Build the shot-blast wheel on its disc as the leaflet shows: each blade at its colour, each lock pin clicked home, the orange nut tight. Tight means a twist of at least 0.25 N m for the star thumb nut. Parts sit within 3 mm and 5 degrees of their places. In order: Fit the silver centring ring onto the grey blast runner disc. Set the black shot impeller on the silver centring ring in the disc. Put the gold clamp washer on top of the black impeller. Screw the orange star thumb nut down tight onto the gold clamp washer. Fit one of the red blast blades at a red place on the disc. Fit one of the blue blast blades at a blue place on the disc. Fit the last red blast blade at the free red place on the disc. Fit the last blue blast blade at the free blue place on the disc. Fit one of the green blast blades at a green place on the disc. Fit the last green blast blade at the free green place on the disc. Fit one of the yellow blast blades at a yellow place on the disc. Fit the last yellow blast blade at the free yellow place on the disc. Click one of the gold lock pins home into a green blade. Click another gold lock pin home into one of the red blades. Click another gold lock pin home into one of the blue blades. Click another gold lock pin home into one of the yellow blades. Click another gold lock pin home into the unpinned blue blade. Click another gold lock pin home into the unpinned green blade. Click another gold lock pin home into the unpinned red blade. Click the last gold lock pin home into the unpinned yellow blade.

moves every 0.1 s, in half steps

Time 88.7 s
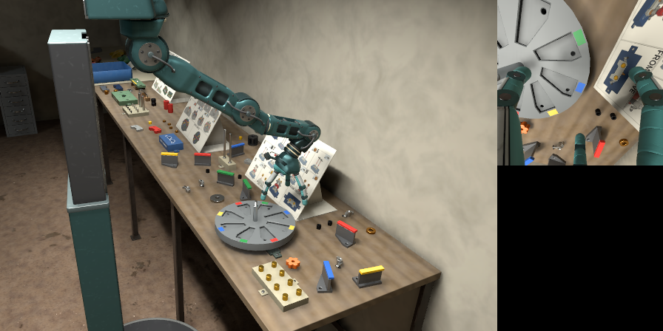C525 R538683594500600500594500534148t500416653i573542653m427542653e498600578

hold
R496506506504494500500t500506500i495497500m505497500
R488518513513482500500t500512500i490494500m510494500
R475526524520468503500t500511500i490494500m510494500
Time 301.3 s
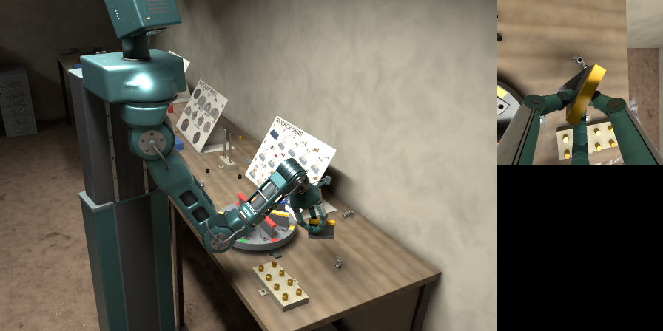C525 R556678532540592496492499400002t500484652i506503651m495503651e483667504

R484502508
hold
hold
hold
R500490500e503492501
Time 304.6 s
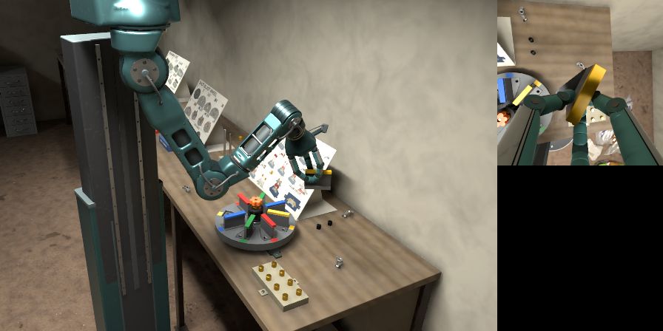C525 R549639541540592498493500400002t500484652i506503651m495503651e477628510

B447499520
B444499519
B448499518
B457499516
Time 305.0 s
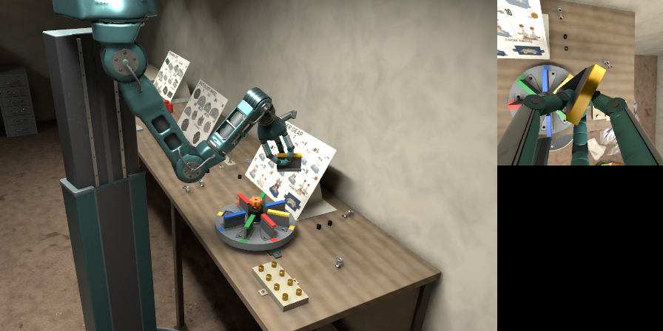C525 R530638568541591499499499400002t500484652i506503651m495503651e461628531

B471499510
B486500504
hold
hold
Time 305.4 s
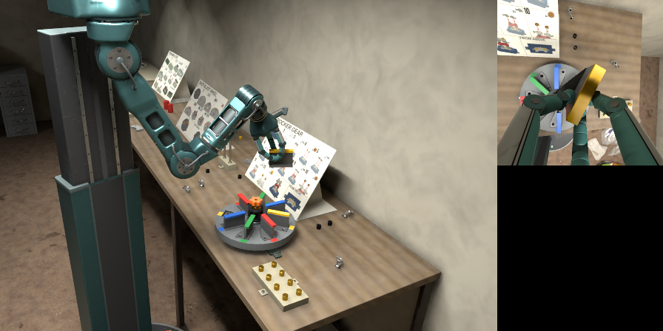C525 R526638574541591500500499400002t500484652i506503651m495503651e456628538

hold
hold
hold
hold
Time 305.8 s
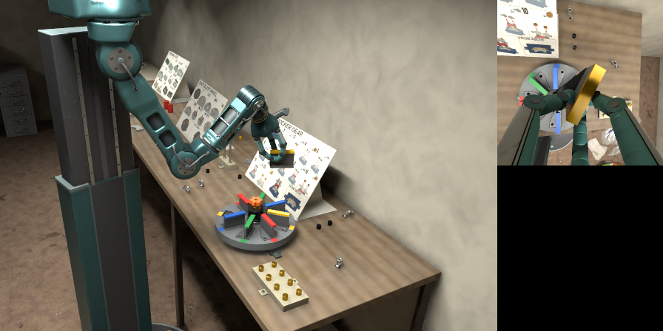C525 R527638573541591500500500400002t500484652i506503651m495503651e456628538

hold
hold
R480514503502504499500
R454530515503510501500
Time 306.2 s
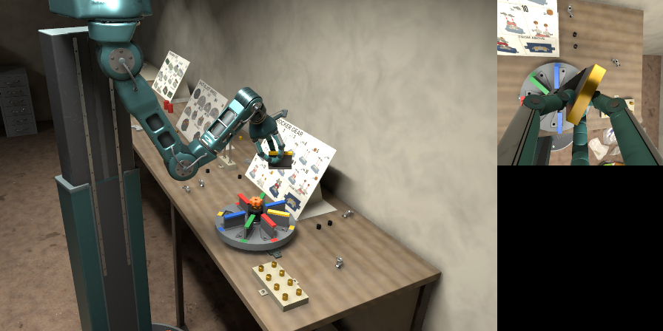C525 R524641573540592500498501400002t500484652i506503651m495503651e454629537

R430546524503514501500
R414556526503516501500
R405564525503518503500
R404568523505518502500
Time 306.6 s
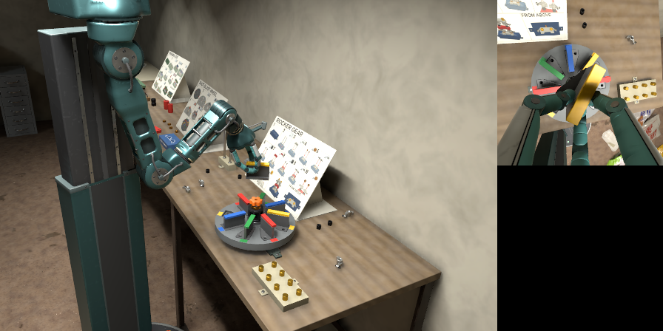C525 R505654579538592496485502401002t500484652i506503651m495503651e436635534

R405572521507516502500
R411574518507516502500
R436584511504516500500
R465592504504512499500
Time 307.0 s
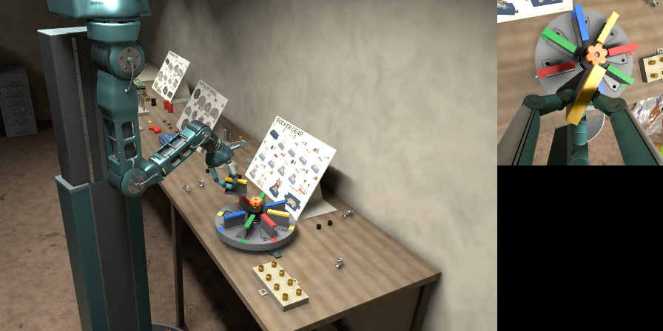C525 R489670582537593495474505403002t500484652i506503651m495503651e419637523

R487588499502508499500
R497574499
R500560500
R500546500
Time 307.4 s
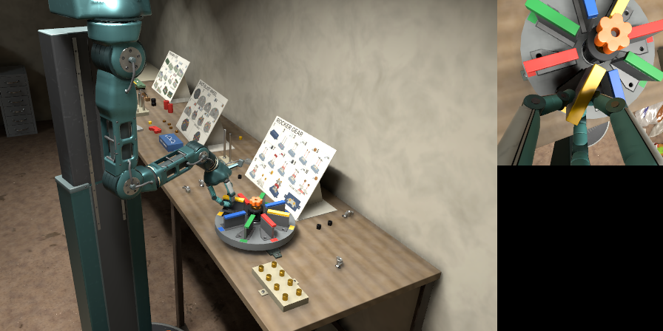C525 R488687582537593494471506405002t500484652i506503651m495503651e416637520

R500524500
hold
R500496500
hold
hold
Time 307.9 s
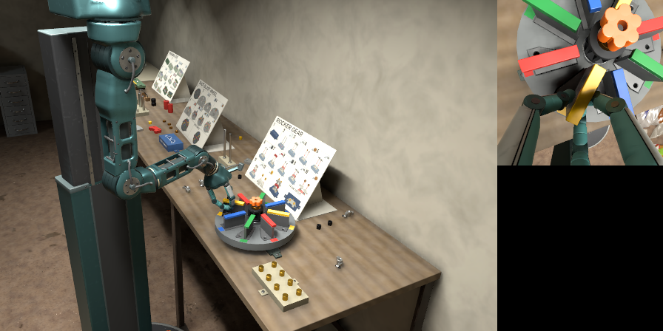C525 R488691582537593495471506404002t500484652i506503651m495503651e416637520

R498504501501500497500
R496510501
R496510501499500498500
R498508501
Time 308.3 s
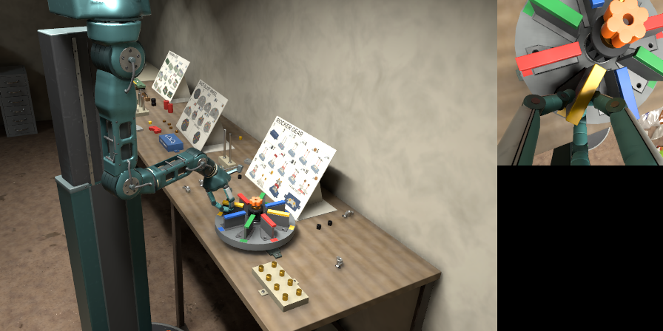C525 R487693582538592495471507405002t500484652i506503651m495503651e416637520

R500508500
R500510500
hold
hold
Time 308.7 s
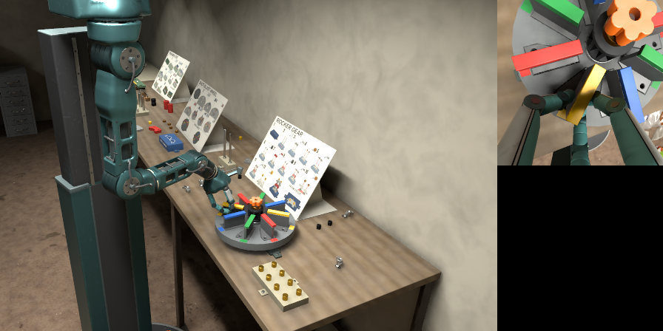C525 R488695582538592495471507405002t500484652i506503651m495503651e416637520

hold
R500500500t500513494i485492490m515491490
R500498500t500501500i499500500m501500500
Rt500499500i501500500m499500500
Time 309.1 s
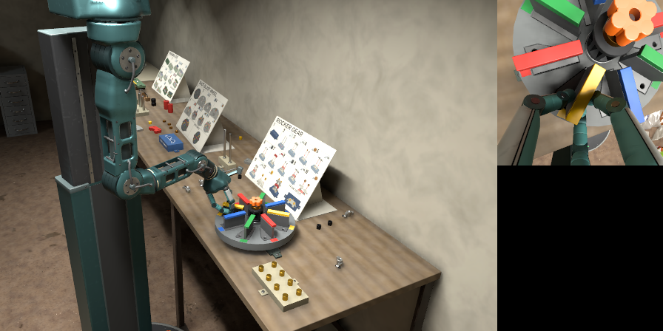C525 R488694582538592495471507405005t500482653i507504652m494503652e416637520

R499498498t500499499i501501499m499501499
R500498500t500499499i501501499m499501499
R500496500t500498499i501501499m498501499
Rt500492499i510506500m489506500
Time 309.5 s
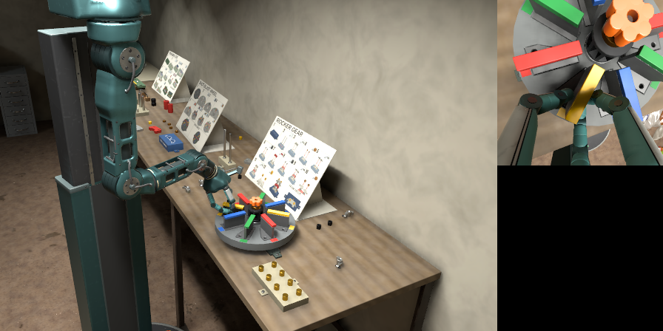C525 R488694582538592495471507405009t500480652i509505652m493504651e416637520

R499494498t500488500i516509501m483510501
R498480494t500492500i517510500m486508501
R497464493t500498501i508505501
R498438494499500503500t500503500i501501500m498501500
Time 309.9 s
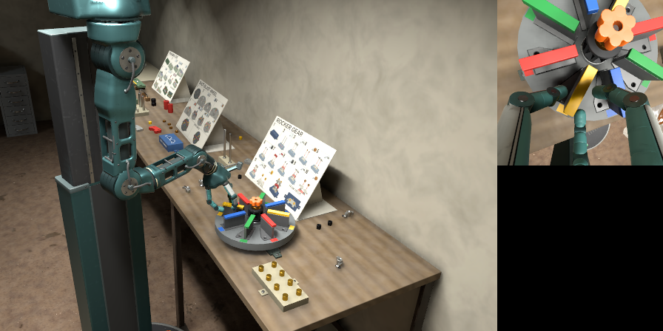C525 R487688581538592495471507405040t500471653i525514652m477513652e415637519

R503420490499502503500
R525428459501518504500t500502500i498499500
R550452422505536507500t500501500
R563476400505546509500
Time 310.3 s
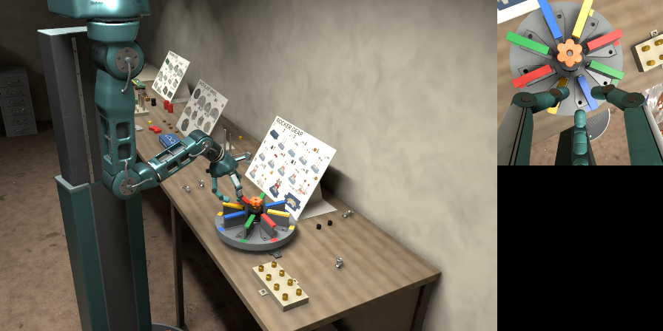C525 R494674569533594491454508411036t500473652i523513652m477513652e415637521

R566498392505548507500
R567512389505550507500
R567520389505550509500
R567532394507548506500
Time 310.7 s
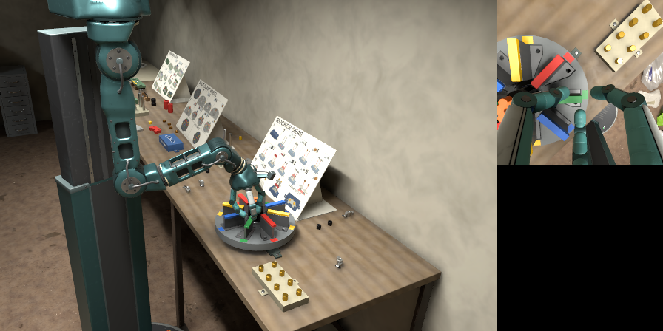C525 R507676548523596486428508431036t500473652i523513652m477513652e420637524

R565544399507546506500
R560550409508542505500
R554548422508538504500
R543540437505530502500
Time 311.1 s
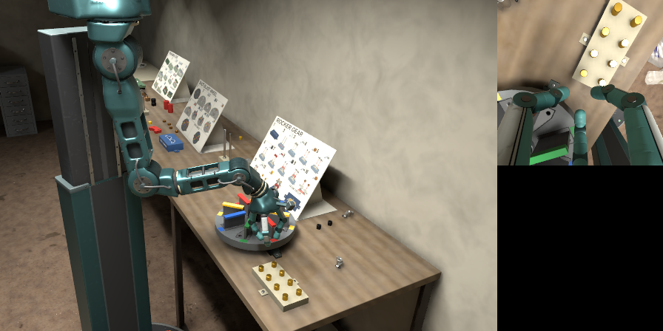C525 R522687527513598487409507460036t500473652i523513652m477513652e431636525

R529530457503520501500
R515516477502510499500
R504506492500504500500
hold
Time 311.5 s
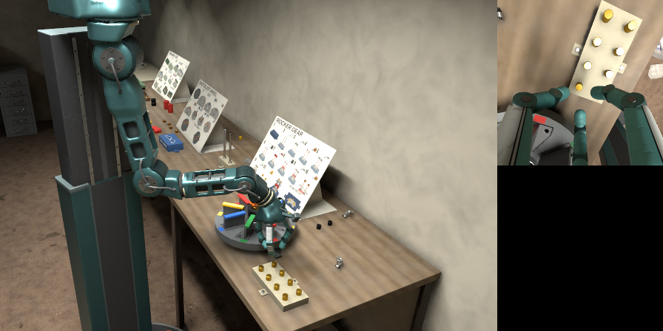C525 R524691523512599488406507467036t500473652i523513652m477513652e435636524

hold
R503520501t500503500i498499500m502499500
R504540500t500505500i496498500m504498500
R504544499
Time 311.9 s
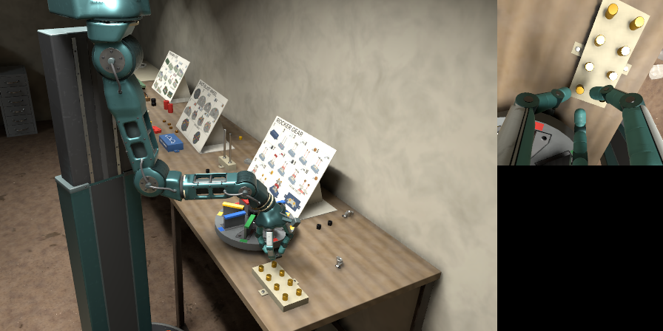C525 R525696523512598487406507467030t500477652i521512652m479512652e436635524

R504540499t500504500i496498500m504498500
R503536497t500506498i493496497m507496497
R503530497t500501500i499499500m501499500
R503518497499500498500t500504499i495497498m505497498
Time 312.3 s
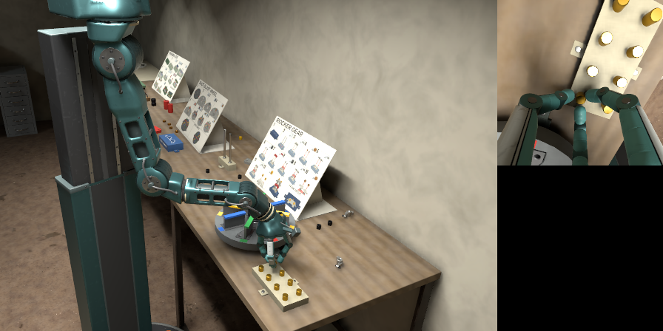C525 R526703522512598487406507467021t500481652i516509651m484509651e437635524

Rt500508496i490494495m510494495
Rt500498501i502501502m498501502
Ri505503503m495503503
Rt500494503i506503503m494504503
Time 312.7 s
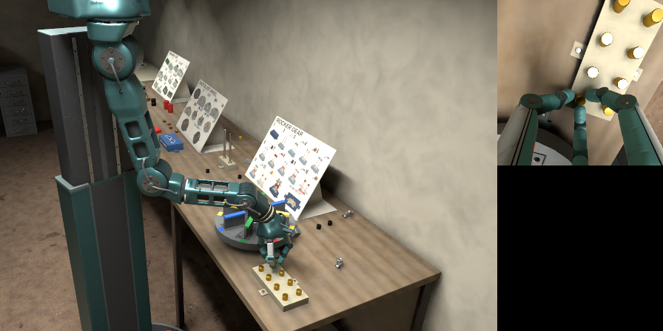C525 R526704522512598487406507467022t500480652i517510652m484509652e437635524

Rt500501501i499500501m500500501
Rt500505500i496497500m504498500
Rt500506500i495497500m505497500
Rt500506500i495497500m505497500
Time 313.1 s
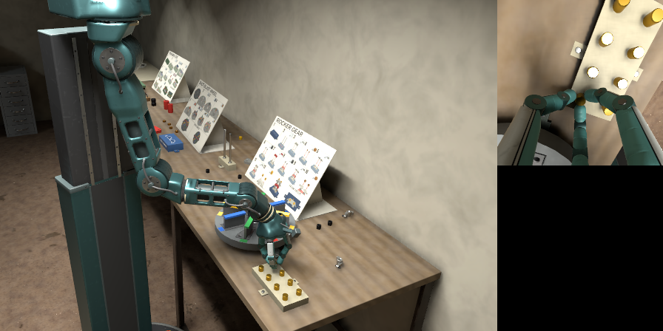C525 R526704522512598487406507467015t500485653i514508653m486508653e437635524

Rt500506500i495497500m505497500
Rt500502499i497498499m502499499
Rt500506496i491495495m508495495
Rt500511494i485492491m514492491
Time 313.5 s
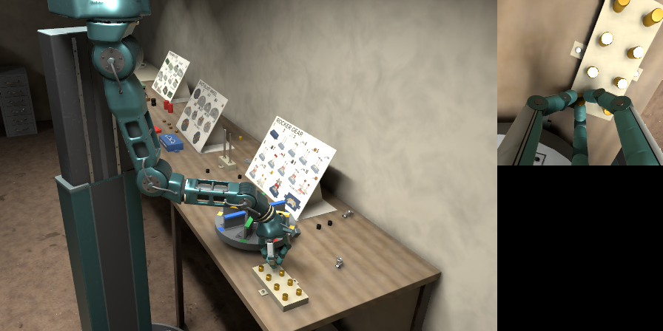C525 R526704522512598487406507467012t500486653i512507653m487507653e437635524

R500498500t500514493i483490489m517490489
R500488500t500513493
R497478499
R497472499
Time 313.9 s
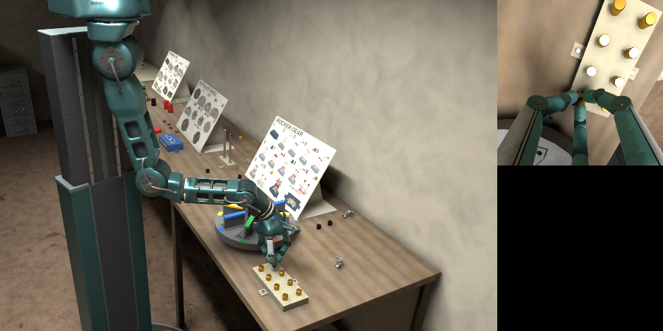C525 R526700522512598487406507467010t500487652i512507653m488507652e437635524

R498464501503500501500
R493444509501496502500
R482428522498492501500
R460428547497480499500
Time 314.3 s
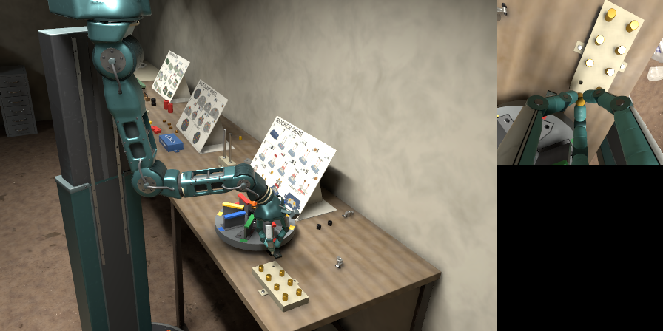C525 R523687525513598487408508462010t500487652i512507653m488507652e434636524

R439436570499468498500
R428444582499462498500
R423450586497458499500
R421462585497456499500
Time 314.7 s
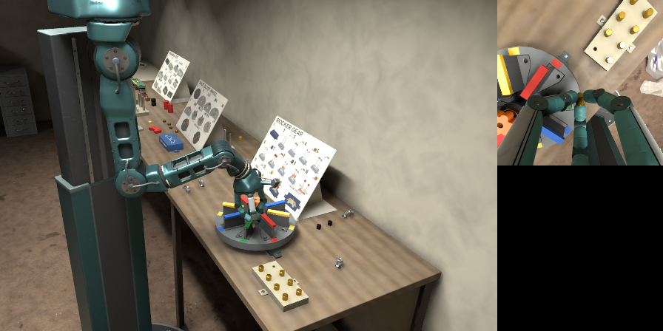C525 R506675543519598490423508437010t500487652i512507653m488507652e421637525

R425480579500458500500
R453522552503472501500
R481560524502488499500
R496568508502496499500
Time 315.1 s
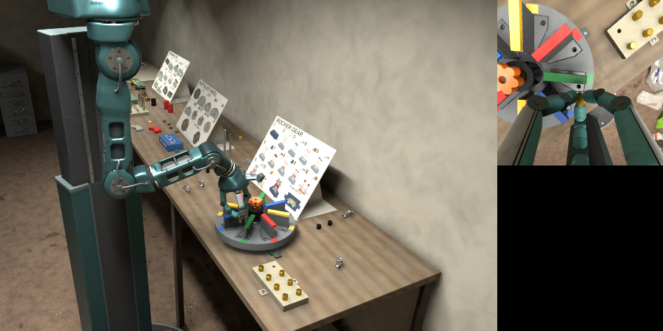C525 R498682552521598493435509424010t500487652i512507653m488507652e413637522

R501554502
R502530499
R500510500
R500500500500500500500
hold
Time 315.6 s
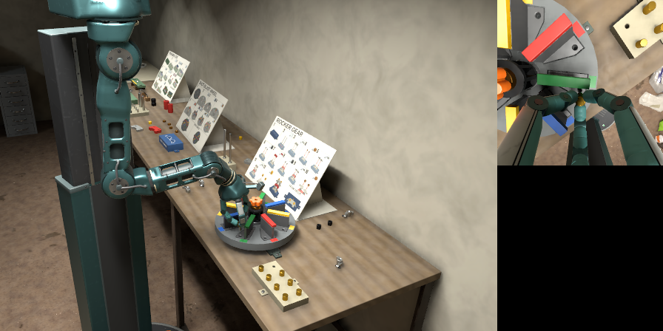C525 R498687553521598494435509424010t500487652i512507653m488507652e412637522

R500502500t500514493i480489487m519489488
R498516501t500517490i477487483m523487484
R498530501t500518490i476487483
R499530503m523487484
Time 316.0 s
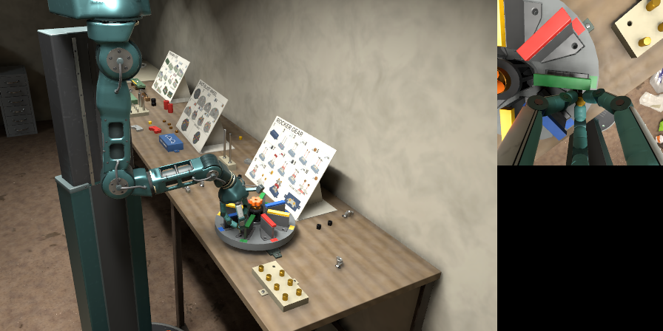C525 R498691553521598494435509424010t500487652i512507652m488507652e412636522

R501522502
R502518499
R502518499
R502518499
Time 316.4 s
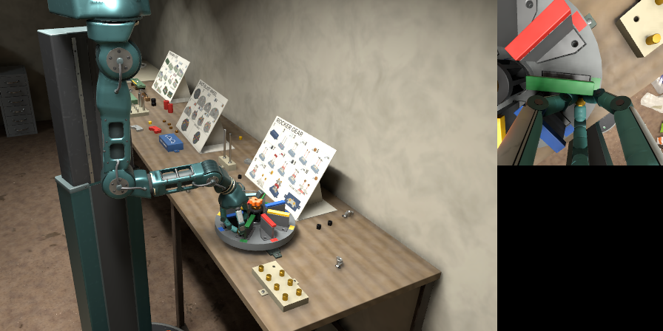C525 R498695553521598494435509424010t500487652i512507652m488507652e412636522

R502520499
R502520499
R499524498
R499522498499500503500
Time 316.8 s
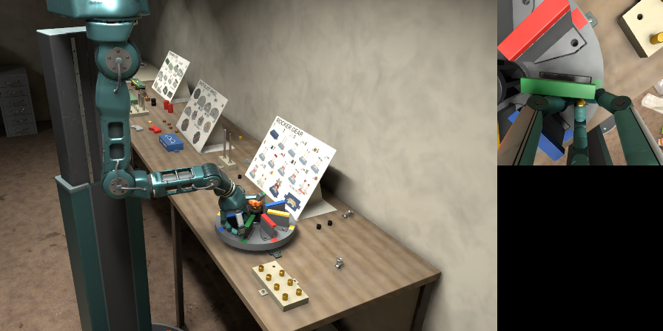C525 R498698553521598494435510424009t500487652i512507652m488507651e413637522

hold
hold
R500510500t500509495i487493493m512493493
R500506500t500499500i499500500m501500500
R500502500i501500500m499500500
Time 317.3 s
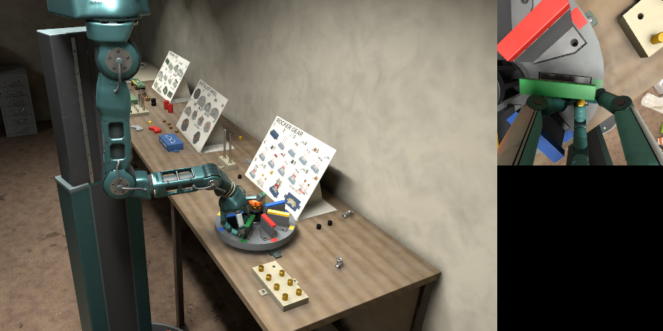C525 R498698553521598494435509424011t500487652i512507652m488507651e413637522

R498496501t500499500i501501500m499501500
R496478500t500499500i501501500m499501500
R492456501498498501500t500498499i502501499m498501499
R494434502t500495500i504502499m497502500
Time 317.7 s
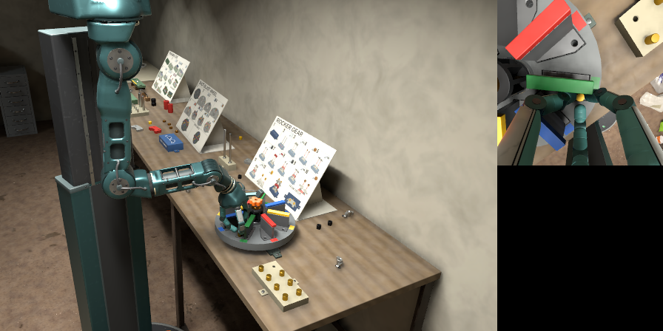C525 R498694553520598494435508424015t500485652i514508653m486508652e412637522

R500418500i503502500m497502501
R506402493501502502500
R513398482501508502500
R529436451501522502500
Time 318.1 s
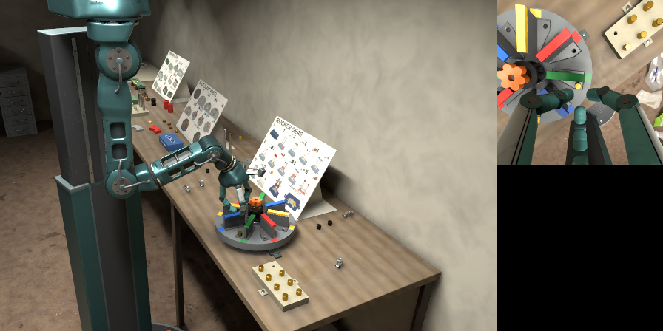C525 R498672551520598493434508425023t500480652i517510652m483510652e415637523

R542486418500536504500
R547526403500542504500
R546550401501542502500
R545564404501540502500
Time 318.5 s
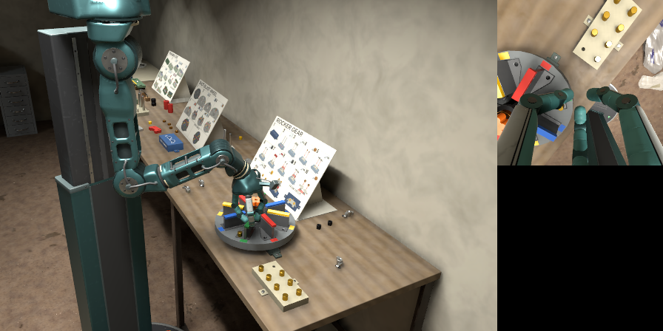C525 R507674535515598490417507444023t500480652i517510652m483510652e421637524

R540572412501536502500
R528578438500526500500
R516580464500516500500
R506572483
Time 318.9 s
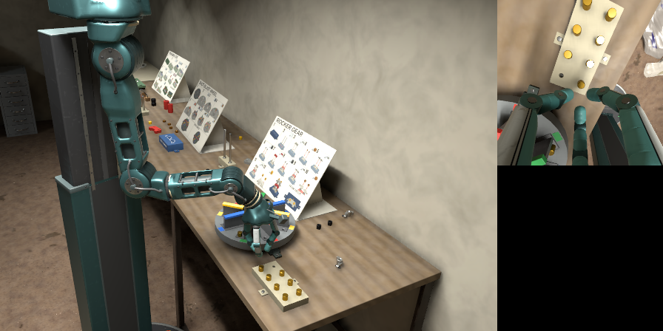C525 R515692518510599488406505466023t500480652i517510652m483510652e426637524

R502560493
R501546497
R503536497
R504522499499500498500
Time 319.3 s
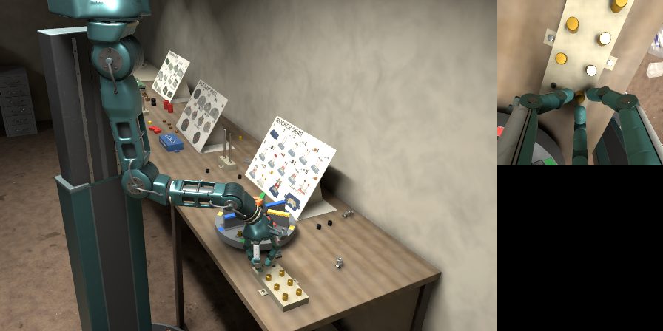C525 R515703517510599488406506466023t500480652i517510652m483510652e428636524

hold
hold
hold
Rt500505500i496498500m504498500
hold
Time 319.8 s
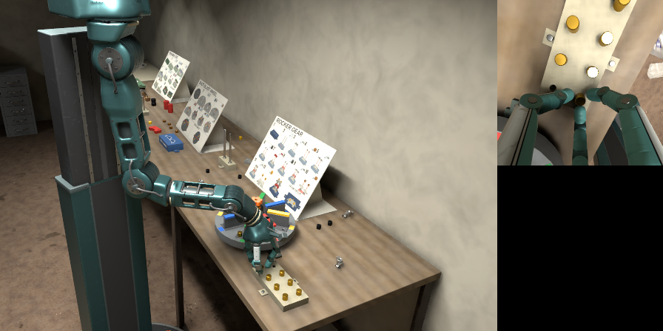C525 R515704517511599487406506466021t500481652i517510653m484509652e428636524

Rt500505500i496497500m504498500
Rt500505500i495497500m504498500
Rt500505500i498499500m501500500
Rt500504498i494497497m506497497
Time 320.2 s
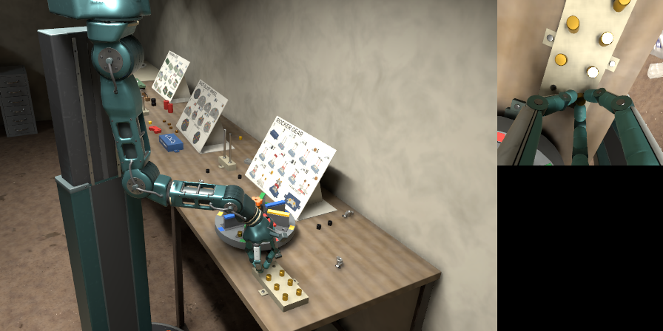C525 R516704517511599487406506466013t500486653i513508653m487508653e428636524

Rt500508495i488493493m512493493
Rt500512493i483490489m517490489
R499494498i484491490m516491490
R499484498499500498500t500511494
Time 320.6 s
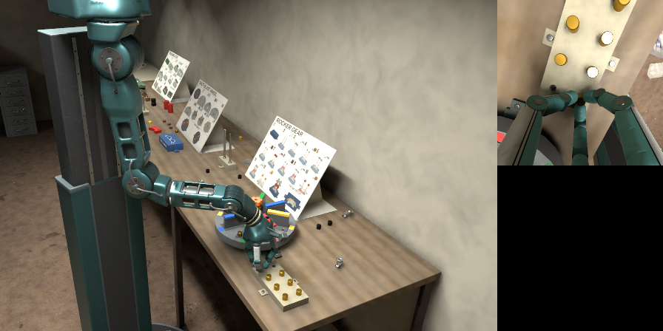C525 R515703517511599487406506466010t500487652i512507652m488507652e428637524

R500476500
R498470501
R500456504500498500500
R502438510500490500500
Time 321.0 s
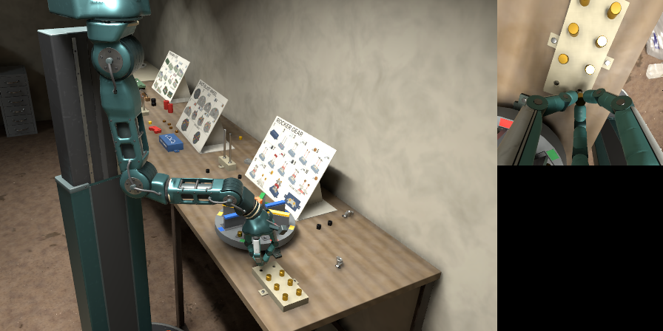C525 R515696517512598487406507466010t500487652i512507652m488507652e426637524

R505432524498472501500
R506440545499452503500
R508450557499440503500
R509460559500436500500
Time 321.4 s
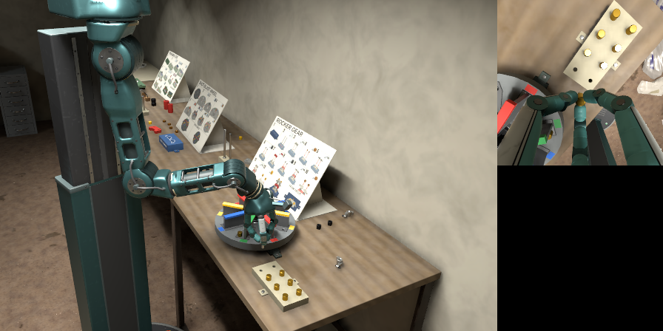C525 R516684524514598490418506443010t500487652i512507652m488507652e429636524

R507466557500436500500
R506468555502434499500
R505470554502434499500
R505472554504436499500
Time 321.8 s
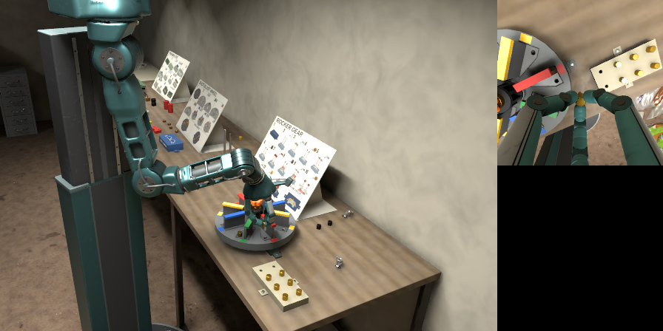C525 R517676538519598499461506408010t500487652i512507652m488507652e435635524

R505480554504436499500
R506494551503436497500
R505520541503450497500
R504554522502476499500
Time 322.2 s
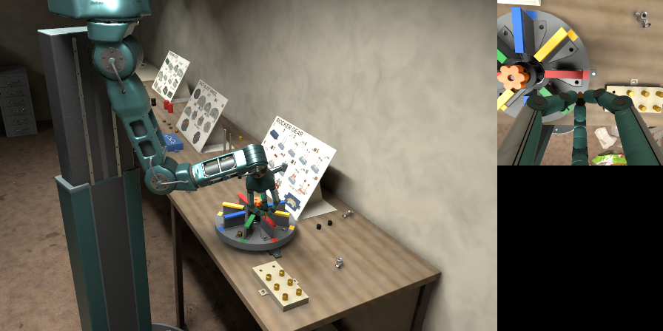C525 R518675549520598509505508400010t500487652i512507652m488507652e443634525

R503566507503492501500
R500558500
R499538498
R499518498
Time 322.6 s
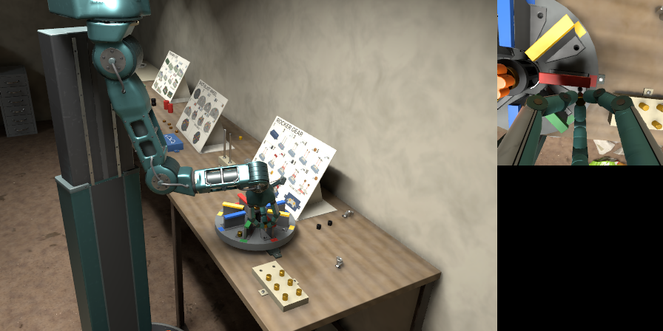C525 R519687550518598511509509401010t500487652i512507652m488507652e443634525

hold
hold
hold
R498514501497502499500t500516491i479489486m521488486
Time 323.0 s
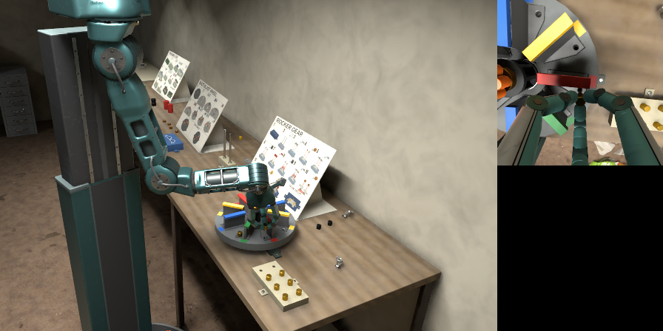C525 R519688550519598511508509401010t500487652i512507652m488507652e443634525

R497530499i477488485m522487485
R497530499t500517490i477488484
R502522499i477488484
R503518501
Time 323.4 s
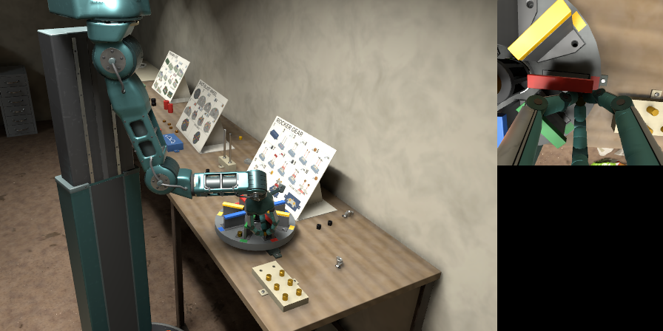C525 R519694550519598510508508401010t500488651i512507652m488507652e443634525

R503518501
R503518501
R503520501
R503520501
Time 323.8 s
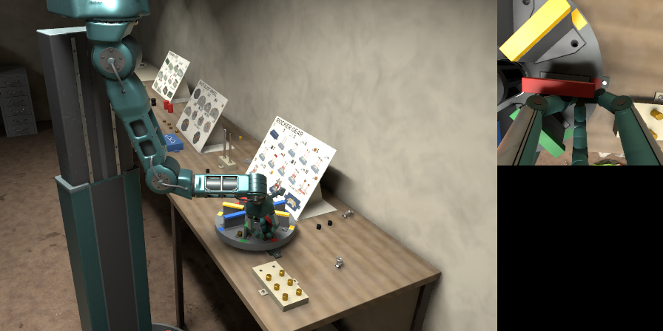C525 R519697550520598510508508401010t500488651i512507652m488507651e444633525

R503524501
hold
R500514500
R500514500
hold
Rt500513493i483490489m517490490
R500510500t500504498i494496497m506496497
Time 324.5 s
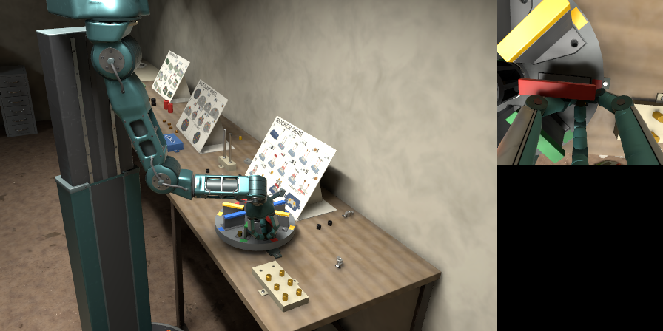C525 R519698550520598510508508401010t500487651i512507652m488507651e444633525

R500506500t500499500i501500500m500500501
R500502500t500499500m499500500
R500496500t500499500i501501500m499501500
R497478499t500498500i501501500m498501500
